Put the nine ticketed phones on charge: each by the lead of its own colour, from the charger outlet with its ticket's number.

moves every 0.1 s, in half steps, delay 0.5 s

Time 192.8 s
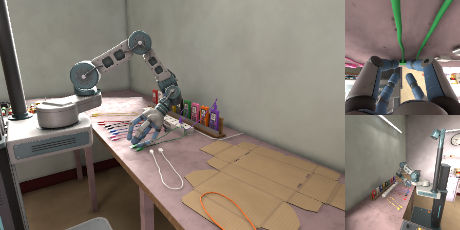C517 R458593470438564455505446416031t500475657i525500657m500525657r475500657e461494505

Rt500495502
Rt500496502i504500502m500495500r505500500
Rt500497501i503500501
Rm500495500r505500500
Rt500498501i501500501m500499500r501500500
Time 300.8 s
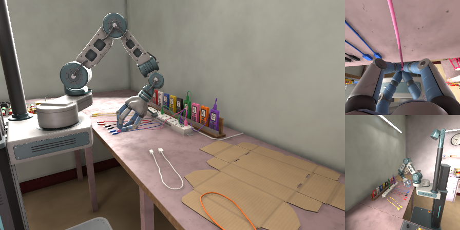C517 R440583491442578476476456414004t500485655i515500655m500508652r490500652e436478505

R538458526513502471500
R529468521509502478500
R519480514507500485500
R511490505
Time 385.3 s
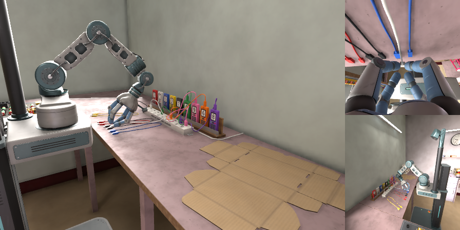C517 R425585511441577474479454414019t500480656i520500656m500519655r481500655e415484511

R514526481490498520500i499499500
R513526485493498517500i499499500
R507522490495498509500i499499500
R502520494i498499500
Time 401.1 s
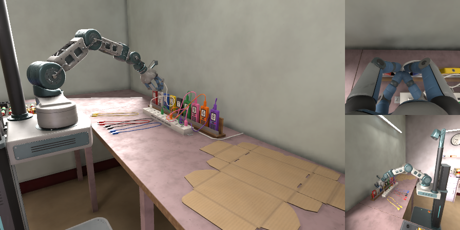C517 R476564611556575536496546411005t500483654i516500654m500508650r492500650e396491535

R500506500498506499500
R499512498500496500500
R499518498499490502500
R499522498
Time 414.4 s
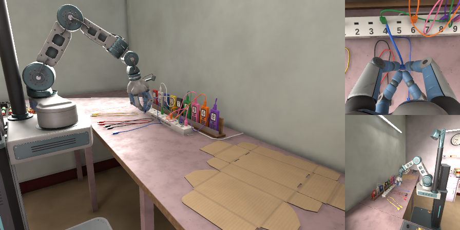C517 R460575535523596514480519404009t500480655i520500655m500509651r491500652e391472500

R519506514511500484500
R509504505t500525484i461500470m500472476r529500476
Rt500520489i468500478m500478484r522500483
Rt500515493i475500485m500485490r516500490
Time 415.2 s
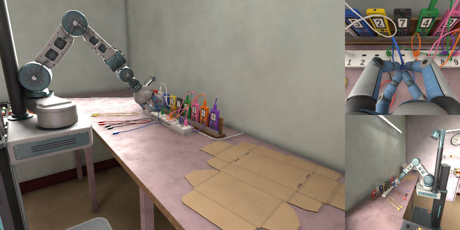C517 R475579546554576536494546411008t500481655i519500655m500508651r492500651e396476501

R529514513498500499500
R538518518
R538520520
R532518518499500502500
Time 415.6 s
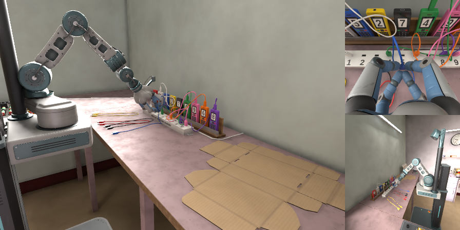C517 R475579546554576536494546411011t500480656i520500655m500510652r491500652e396477501

R521514515
R512510514
R505510510
R502512507
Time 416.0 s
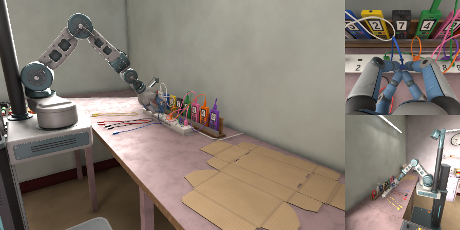C517 R480582549554576535494545411010t500480656i520500655m500509652r491500652e401480504

R501514502
R500516500t500517491i474500485m500483489r517500489
R498516499t500521488i469500480m500478484r522500484
R498516499t500524486i465500476m500474480r526500480
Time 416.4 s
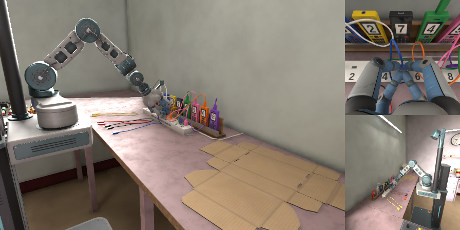C517 R485585552553577535493545411010t500480656i520500655m500509652r491500652e406483507

R496516499498500501500t500527483i461500470m500470475r530500475
Rt500530480i457500465m500467470r533500470
R497514497t500532477i454500459m500464465r536500464
Ri454500460r536500465
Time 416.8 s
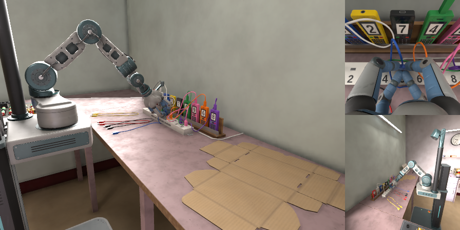C517 R486587553554576535494545411010t500480655i520500655m500509652r491500652e407484508

Rt500532478m500464466
R495520494
R493524494
R495524494
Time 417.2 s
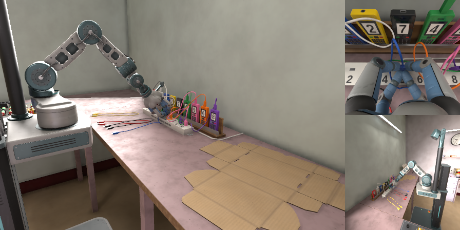C517 R486587554555576535494545411008t500481655i519500655m500508651r492500652e407485509

R497524495
hold
R499524496
R497524495
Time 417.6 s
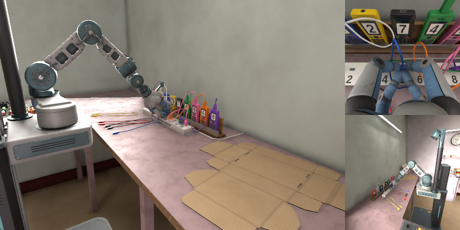C517 R486587554555576536495546411008t500481654i519500655m500508651r492500651e407485509

R495524494
hold
hold
hold
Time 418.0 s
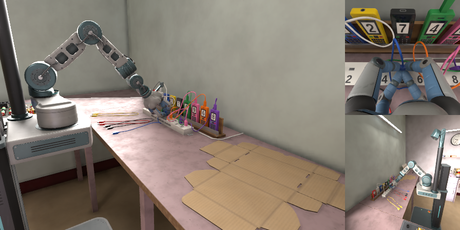C517 R486588553555575536495546411008t500481654i519500655m500508651r492500651e407485509

R495526494
R497526495
hold
hold
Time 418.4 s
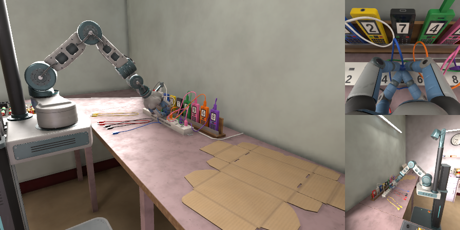C517 R486588553555575536495546411008t500481654i519500655m500508651r492500651e407485509

R499520498
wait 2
R499524496
R499526496
hold
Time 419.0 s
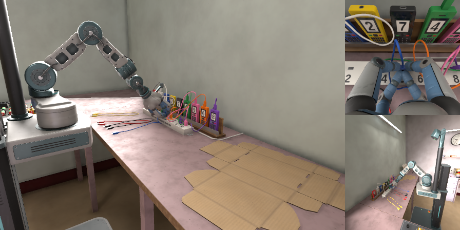C517 R486589553555575536495546411008t500481654i519500655m500508651r492500651e408485509

hold
R499518498
R499510498
R498502499
R500494500
R500494500
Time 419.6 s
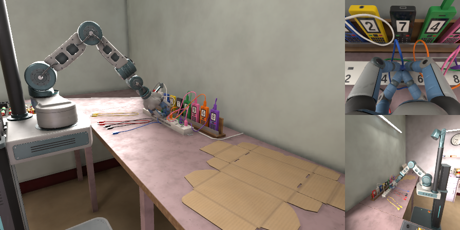C517 R486589553556575536495546411008t500481654i519500655m500508651r492500651e408485509

Rt500530480i456500463m500466469r534500468
hold
Rt500531478i454500460m500464466r536500465
Rr535500466
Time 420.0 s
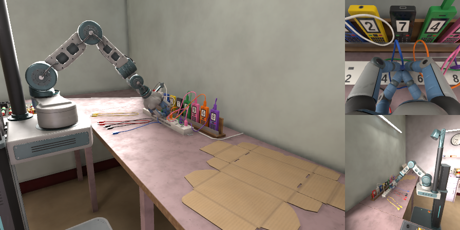C517 R486588553554576535494545411008t500481654i519500655m500508651r492500651e407485509

R498500499t500524486i463500473m500474479r526500478
R498504499t500507497i485500493m500497497r503500497e495510496
Rt500495502i504500501m500515505r485500505e495510496
R497504497t500493503i506500502m500517506r483500506
R495502496t500494503i506500502
R486500492t500495502i505500502m500515506r485500506
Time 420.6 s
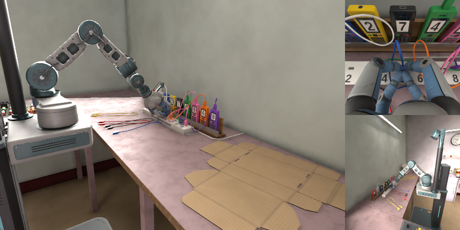C517 R486588553554577535494545411008t500481654i519500655m500508651r492500651e407484509

R472496483i502500500m500514505r485500505
R460488473499500504500i499500500m500513505r486500505
R450478466498500506500t500501500m500512504r487500504
R443470460495500511500i499500500m500507502r492500502
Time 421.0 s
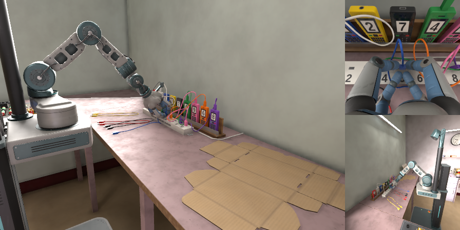C517 R486588553554576535494545411019t500476657i524500657m500515653r486500653e407485508

R442470457488502517500t500502499m500498499r502500499
R444476456484502524500m500495498r506500498
R447480455481502530500m500494499
R447482455479504533500m500496499r504500499
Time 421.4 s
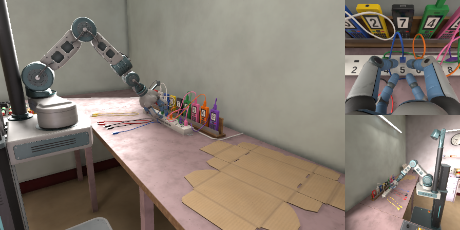C517 R479585549553577535494545411036t500472658i526500658m500528658r472500658e403482505

R446482457479504535500
R446484457479504535500
R449486455477504535500
R448490457479502535500e500500500
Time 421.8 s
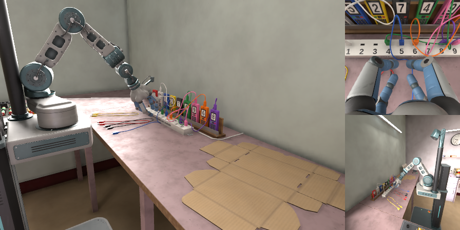C517 R467579540543586528488536408035t500475657i525500658m500528658r472500658e393474500

R448498457479502535500
R447506455479504535500
R450514458479504535500
R450518458479502535500
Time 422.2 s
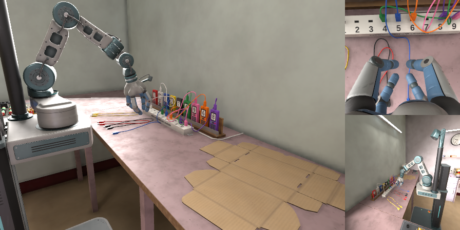C517 R456576531522597514478518404032t500475657i525500658m500526657r474500657e389469499

R450520458481502536500
R450520458481504536500
R454520459481504534500
R457518464483502530500
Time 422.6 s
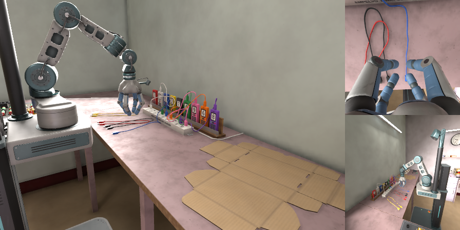C517 R444576521498600499474498403032t500475657i525500658m500526657r474500657e390469499

R468512474487502523500
R480508483492502514500
R490504491496500507500
hold
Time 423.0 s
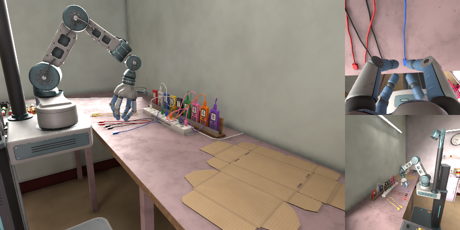C517 R433580512473595486475479405032t500475657i525500658m500526657r474500657e397471502

hold
hold
R502504501497500503500e507512504
R502508501495498509500e518522510
